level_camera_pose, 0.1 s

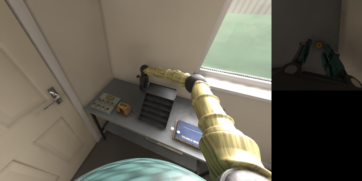R 82 758 853, -1 100 0, 73 0 69, 42. Base. Head -11 43. Camera 806, 0 68 73, 100 0 0
R520689463499600500573500569042 B500500500 E500500

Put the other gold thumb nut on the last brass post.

R520690464
